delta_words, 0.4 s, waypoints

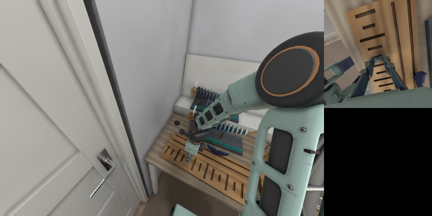R 159 645 318, 0 100 0, 52 0 85, 29. Base. Camera 699, 0 64 76, 100 0 0

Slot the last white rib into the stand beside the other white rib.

R right 58 up 56 away 16 ccw 1 close 10 B500500500
